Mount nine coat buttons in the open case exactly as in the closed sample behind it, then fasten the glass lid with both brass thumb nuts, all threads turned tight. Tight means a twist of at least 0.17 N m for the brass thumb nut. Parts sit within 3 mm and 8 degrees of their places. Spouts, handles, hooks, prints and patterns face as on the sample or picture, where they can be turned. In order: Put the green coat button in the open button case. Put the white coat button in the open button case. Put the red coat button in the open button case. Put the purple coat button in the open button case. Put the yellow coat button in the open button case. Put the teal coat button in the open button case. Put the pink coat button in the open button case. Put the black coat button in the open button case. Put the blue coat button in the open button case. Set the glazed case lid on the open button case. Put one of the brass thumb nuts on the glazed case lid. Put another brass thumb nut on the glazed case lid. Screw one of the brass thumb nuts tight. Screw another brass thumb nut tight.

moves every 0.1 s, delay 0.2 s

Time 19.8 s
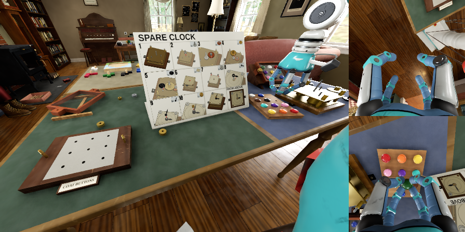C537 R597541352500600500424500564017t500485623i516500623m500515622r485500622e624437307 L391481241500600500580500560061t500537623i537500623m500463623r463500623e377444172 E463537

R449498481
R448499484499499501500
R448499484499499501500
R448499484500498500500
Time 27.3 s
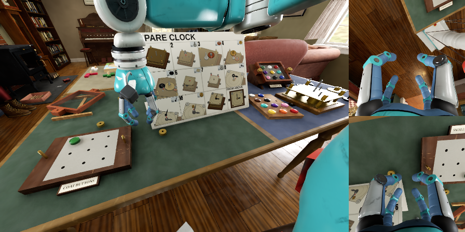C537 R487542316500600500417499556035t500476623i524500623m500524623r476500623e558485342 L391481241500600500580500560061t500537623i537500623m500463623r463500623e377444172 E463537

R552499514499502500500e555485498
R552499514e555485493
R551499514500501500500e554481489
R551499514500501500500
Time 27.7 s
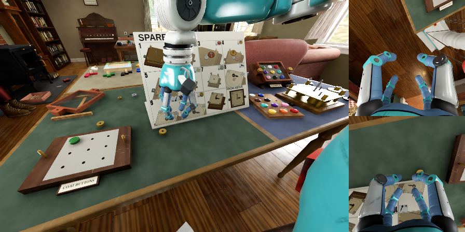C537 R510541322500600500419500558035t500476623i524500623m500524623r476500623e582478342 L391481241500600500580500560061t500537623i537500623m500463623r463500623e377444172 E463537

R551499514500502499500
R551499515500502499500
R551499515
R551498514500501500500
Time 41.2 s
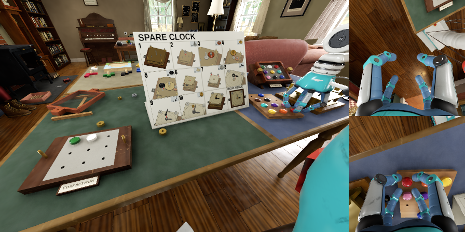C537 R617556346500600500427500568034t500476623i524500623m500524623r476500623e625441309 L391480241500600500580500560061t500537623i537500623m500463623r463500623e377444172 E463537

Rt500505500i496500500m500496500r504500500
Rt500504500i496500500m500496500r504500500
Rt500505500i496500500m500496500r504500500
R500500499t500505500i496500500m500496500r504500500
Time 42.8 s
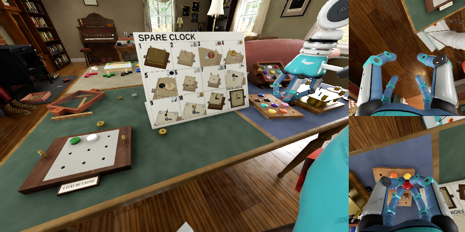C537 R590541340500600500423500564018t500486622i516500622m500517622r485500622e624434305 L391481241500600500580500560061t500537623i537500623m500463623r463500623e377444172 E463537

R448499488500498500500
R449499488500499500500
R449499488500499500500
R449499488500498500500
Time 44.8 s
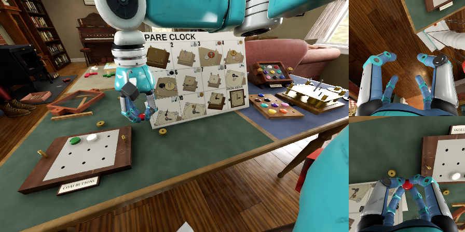C537 R476541315500600500416500554018t500486622i516500622m500517622r485500622e541487338 L391481241500600500580500560061t500537623i537500623m500463623r463500623e377444172 E463537

R458510496500498500500
R474515497
R489515498500499501500
R498510500
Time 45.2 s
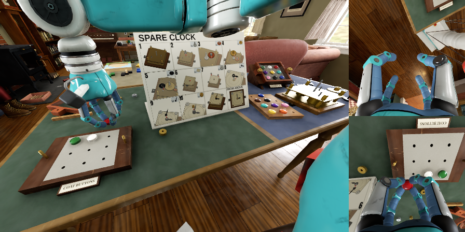C537 R456545313501600500414501551018t500486622i516500622m500517622r485500622e525488331 L391481241500600500580500560061t500537623i537500623m500463623r463500623e377444172 E463537

R501502500
hold
hold
R502506499
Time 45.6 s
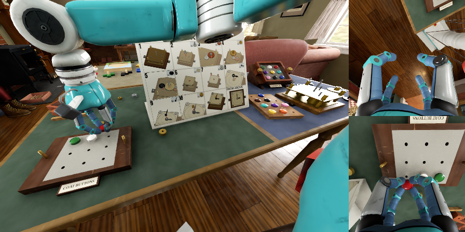C537 R454549312500600500414500551018t500486622i516500622m500517622r485500622e525489330 L391481241500600500580500560061t500537623i537500623m500463623r463500623e377444172 E463537

R502513499
R502513499
R501509499
R501507499
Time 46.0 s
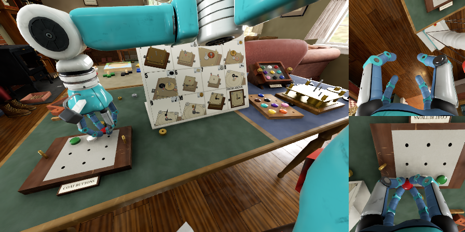C537 R455552312500600500414500551018t500486622i516500622m500517622r485500622e525492330 L391481241500600500580500560061t500537623i537500623m500463623r463500623e377444172 E463537

R500505499
R500502499t500514492i478501486m500477486r521501488
hold
hold
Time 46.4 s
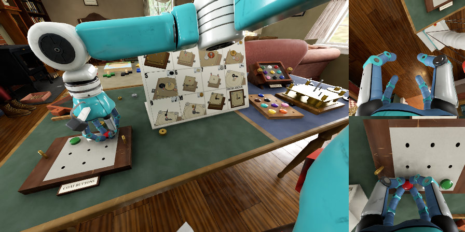C537 R455556312500600500414500551018t500486622i516500622m500517622r485500622e525493329 L391481241500600500580500560061t500537623i537500623m500463623r463500623e377444172 E463537

Rt500508496i488501494m500488494r511501494
R501498500t500501500i500500501m500500501r501500500
Rt500498500i501500500m500501500r499500500
Rt500497500i502500500m500502500r498500500
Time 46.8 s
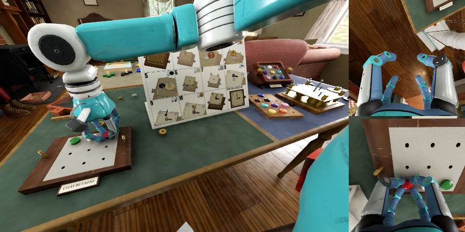C537 R455556312500600500414500551019t500485623i516500623m500518623r484500622e525493329 L391481241500600500580500560061t500537623i537500623m500463623r463500623e377444172 E463537

Rt500497499i503500499m500503499r497500499
R500496499t500494500i506500500m500506500r494500500
R500488499t500494500i506500500
R502479500500501500500t500495501m500503501r496500501
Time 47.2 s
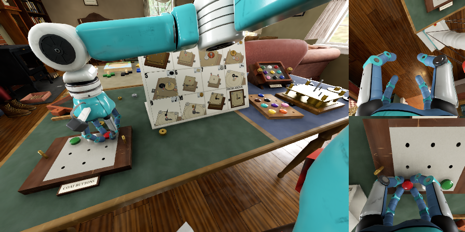C537 R455555312500600500414500551027t500481622i520500622m500521622r481500622e526493329 L391481241500600500580500560061t500537623i537500623m500463623r463500623e377444172 E463537

R512471501500502500500r498500501
R524467502
R539476503500502500500e533488520
R550490505
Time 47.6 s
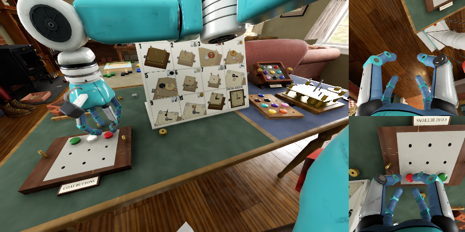C537 R460544313499600500415500553035t500476623i524500623m500524623r476500623e530488334 L391481241500600500580500560061t500537623i537500623m500463623r463500623e377444172 E463537

R555498506500502499500
R555498506
R555498508500502499500
R554499510
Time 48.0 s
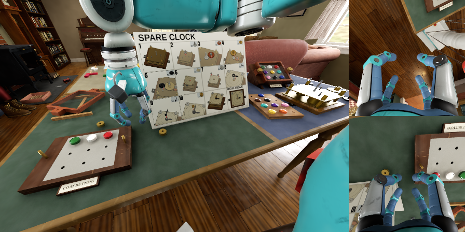C537 R483542316500600500416500555035t500476623i524500623m500524623r476500623e551486341 L391481241500600500580500560061t500537623i537500623m500463623r463500623e377444172 E463537

R553499513499502500500
R553499514
R553499514500502500500
R552499515
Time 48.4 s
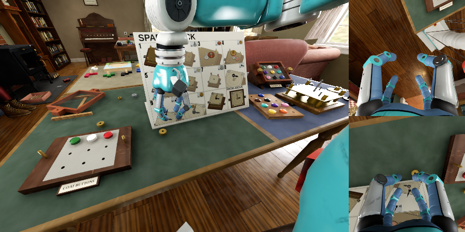C537 R506542321500600500418500557035t500476623i524500623m500524623r476500623e576483342 L391481241500600500580500560061t500537623i537500623m500463623r463500623e377444172 E463537

R552499515500502499500
R552499515
R552498515500502500500
R552499514500502500500
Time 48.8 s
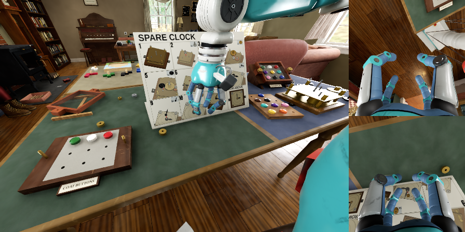C537 R529542328500600500419500559035t500476623i524500623m500524623r476500623e599473336 L391481241500600500580500560061t500537623i537500623m500463623r463500623e377444172 E463537

R552499514500502500500
R553499515
R553499515499502500500
R552499515
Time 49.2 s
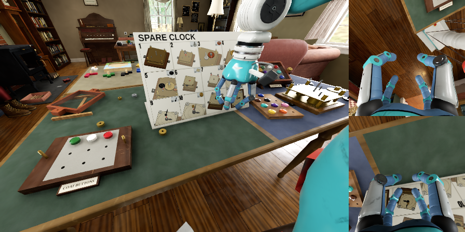C537 R552542335499600500421499561035t500476623i524500623m500524623r476500623e617457324 L391481241500600500580500560061t500537623i537500623m500463623r463500623e377444172 E463537

R552499515500502499500
R552499515500502499500
R552499516500502500500
R552499517500502500500
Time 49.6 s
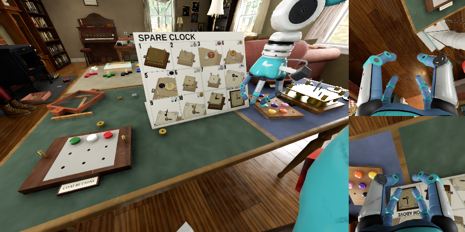C537 R575542342500600500423500564035t500476623i524500623m500524623r476500623e623442313 L391481241500600500580500560061t500537623i537500623m500463623r463500623e377444172 E463537

R551499520500502500500
R548501523
R542509524500501500500
R533518521500502499500
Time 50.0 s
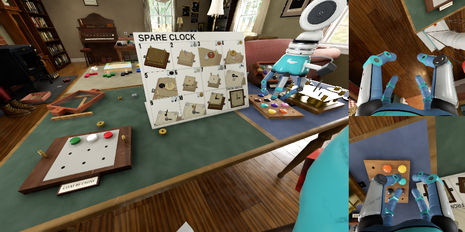C537 R597542351499600500425500566035t500476623i524500623m500524623r476500623e624436308 L391481241500600500580500560061t500537623i537500623m500463623r463500623e377444172 E463537

R519521513
R507518505500501500500
R501510500
hold
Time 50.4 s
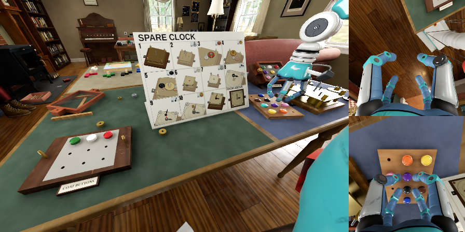C537 R606550357500600499426500568035t500476623i524500623m500524623r476500623e624443311 L391481241500600500580500560061t500537623i537500623m500463623r463500623e377444172 E463537

hold
hold
R499504500
R499510499
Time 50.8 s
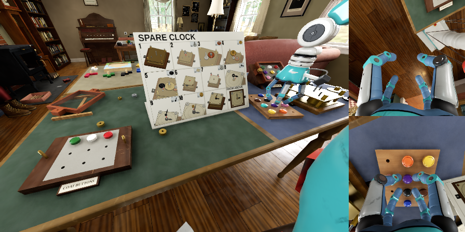C537 R606551357500600500426500568035t500476623i524500623m500524623r476500623e624444312 L391481241500600500580500560061t500537623i537500623m500463623r463500623e377444172 E463537

R499511499
R500509499t500504500i497500501m500495500r504500500
R500505499t500505500i496500501r505500500
R500502499t500505500i496500500m500494500r505500500
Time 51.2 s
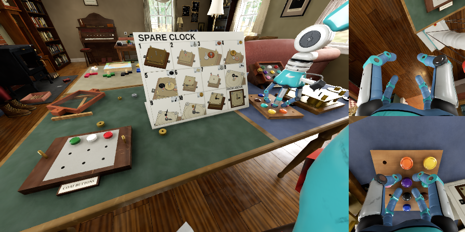C537 R606556357500600500426500568033t500477623i524500623m500524623r477500623e624447313 L391481241500600500580500560061t500537623i537500623m500463623r463500623e377444172 E463537

Rt500505500i494500500m500494500r505500500
Rt500505500i494500500m500494500r505500500
Rt500505500i494500500m500494500r505500500
Rt500500499i494500500m500499500
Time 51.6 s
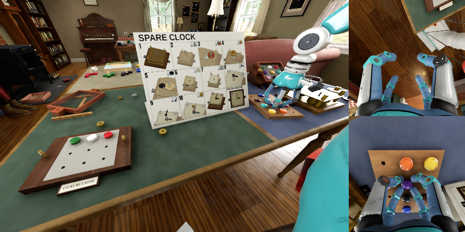C537 R606556357500600500426500568021t500483624i518500624m500518624r482500623e624447314 L391481241500600500580500560061t500537623i537500623m500463623r463500623e377444172 E463537

R501500499t500505498i493500497m500493497r507500497
R501492499t500511494i485500491m500484491r516500491
R500481499500499500500t500517490i477500485m500476485r524500485
R494467496t500518490i476500485m500475485r524500485
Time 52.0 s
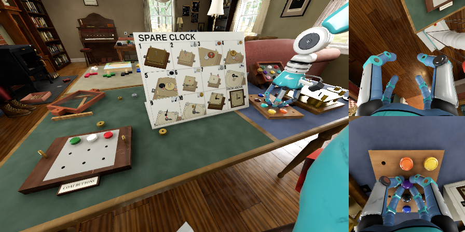C537 R606555356500600500426500568019t500484623i516500624m500516623r484500623e624446313 L391481241500600500580500560061t500537623i537500623m500463623r463500623e377444172 E463537

R488461491500498500500t500517491
R475471482
R462486475500499500500e501493493
R454495475500498500500
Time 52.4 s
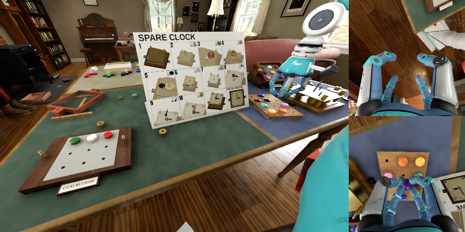C537 R600542352500600500425500566017t500485623i515500623m500516623r485500623e624436308 L391481241500600500580500560061t500537623i537500623m500463623r463500623e377444172 E463537

R451498479
R450499481500499500500
R449499483500498500500
R449499484
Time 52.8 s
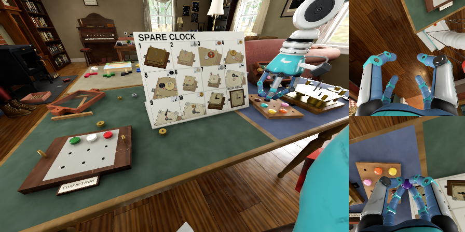C537 R579541343500600500423500564017t500485623i515500623m500516623r485500623e623440310 L391480241500600500580500560061t500537623i537500623m500463623r463500623e377444172 E463537

R449499484500499500500
R449498484500499501500
R449498484500498501500
R449499484
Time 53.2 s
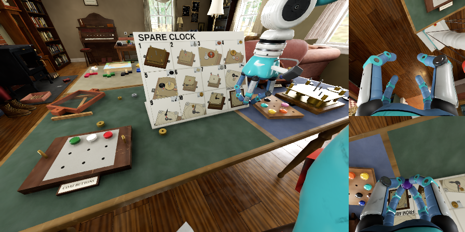C537 R556541336500600500422500562017t500485623i515500623m500516623r485500623e619453321 L391480241500600500580500560061t500537623i537500623m500463623r463500623e377444172 E463537

R449499484500499500500e464537530
R449499484500498500500e457535528
R449499484e453532525
R449499484500499500500
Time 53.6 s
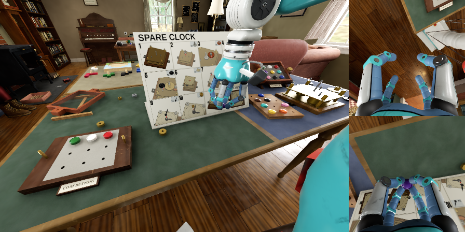C537 R533541329500600500420500560017t500485623i515500623m500516623r485500623e604470334 L391481241500600500580500560061t500537623i537500623m500463623r463500623e377444172 E463537

R449499483500498500500
R450499483
R449499484501498501500
R449499484
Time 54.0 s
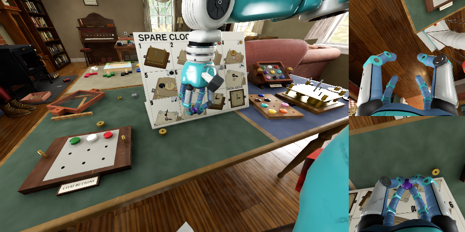C537 R511541321501600500419501559017t500485623i515500623m500516623r485500623e580482342 L391481241500600500580500560061t500537623i537500623m500463623r463500623e377444172 E463537

R449499483500499501500
R449499484500498500500
R449499484
R449498484500499501500
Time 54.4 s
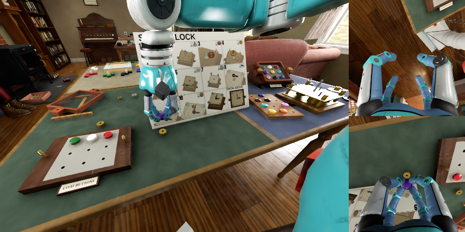C537 R488541314500600500418500557017t500485623i515500623m500516623r485500623e556487341 L391481241500600500580500560061t500537623i537500623m500463623r463500623e377444172 E463537

R449498483500498501500e449499486
R449499483
R449499484
R449499484500498501500
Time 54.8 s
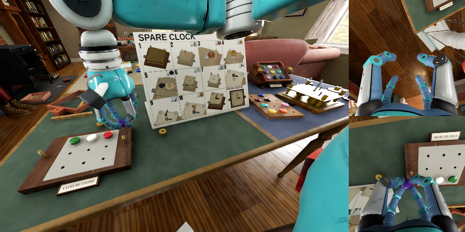C537 R466541307500600500416500555017t500485623i515500623m500516623r485500623e533488335 L391481241500600500580500560061t500537623i537500623m500463623r463500623e377444172 E463537

R450499484
R453504485501498500500
R459511487
R474515491500499501500
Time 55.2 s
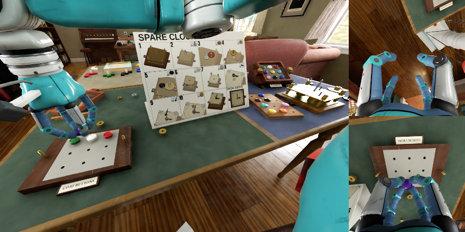C537 R444542300501600500415501553017t500485623i515500623m500516623r485500623e513487322 L391480241500600500580500560061t500537623i537500623m500463623r463500623e377444172 E463537

R490516496500499501500
R498510500
hold
hold
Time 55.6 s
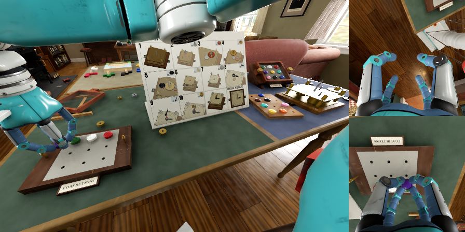C537 R437548298500600500414500551017t500485623i515500623m500516623r485500623e507489315 L391480241500600500580500560061t500537623i537500623m500463623r463500623e377444172 E463537

hold
R502506499
R503512498
R503512497
R502509498
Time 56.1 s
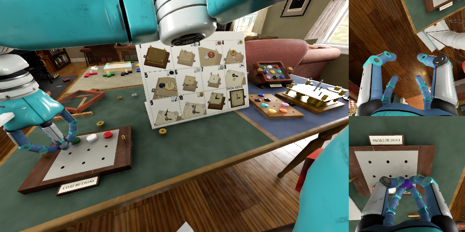C537 R437551298500600500414500551017t500485623i515500623m500516623r485500623e507490315 L391480241500600500580500560061t500537623i537500623m500463623r463500623e377444172 E463537

R501507499
R500505500
R500503500
hold
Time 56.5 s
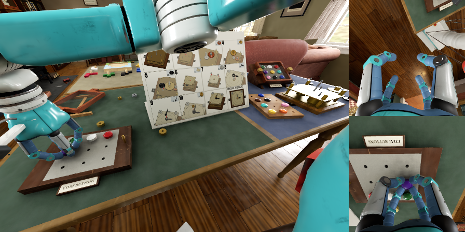C537 R437555298500600500414500551017t500485623i515500623m500516623r485500623e508492314 L391481241500600500580500560061t500537623i537500623m500463623r463500623e377444172 E463537

hold
R501499499t500513493i482500490m499481490r519500489
R501498499t500504498i494500497m500493497r507500497
Rt500499500i501500500m500501500r499500500
Rt500498500i502500500m500502500r498500500
R500498500t500497500i503500500m500503500r497500500
R500496500t500496500i504500500m500504500r496500500
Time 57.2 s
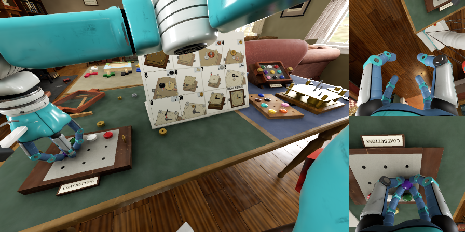C537 R437555298500600500414500551021t500483623i517500623m500517623r483500623e508492314 L391480241500600500580500560061t500537623i537500623m500463623r463500623e377444172 E463537

R500489499t500494500i506500500m500506500r494500500
R502480500500501500500e501489507
R510471503500502500500e507485515
R521467506
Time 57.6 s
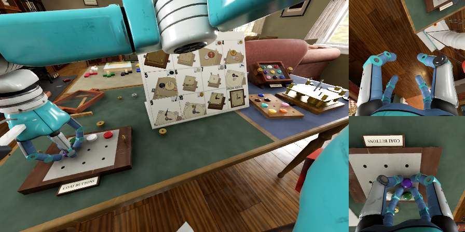C537 R437552298500600500414500552030t500478623i522500623m500522623r478500623e508490316 L391480241500600500580500560061t500537623i537500623m500463623r463500623e377444172 E463537

R535476510500501500500
R547490513500502500500
R552497514
R552498514500502499500
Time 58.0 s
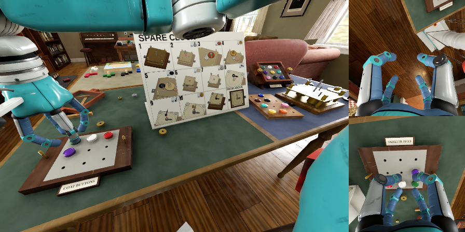C537 R449542301500600500415500553034t500476623i524500623m500524623r476500623e520488328 L391481241500600500580500560061t500537623i537500623m500463623r463500623e377444172 E463537

R551499514500502499500
R551499514
R552499514499501500500e550497517
R552499514499502500500
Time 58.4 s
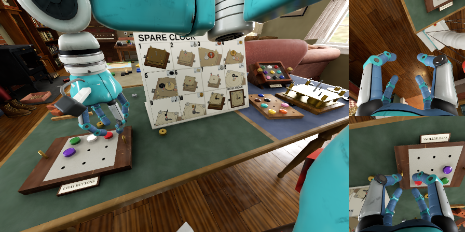C537 R471542308500600501417499556035t500476623i524500623m500524623r476500623e541489338 L391481241500600500580500560061t500537623i537500623m500463623r463500623e377444172 E463537

R551499514
R551498514500502499500
R551498514
R551499515500502500500
